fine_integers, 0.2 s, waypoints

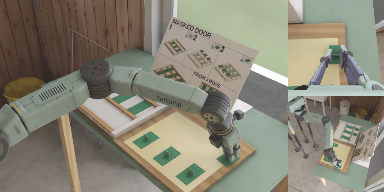R 908 -219 43, 40 6 -91, 17 -98 1, 21. Camera 273 -821 854, 39 72 -58, 88 -48 -1
90754,-21880,4283,-30329,-2656,-6420,2137

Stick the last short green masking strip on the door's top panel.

90583,-21604,4083,-30295,-2636,-6496,0
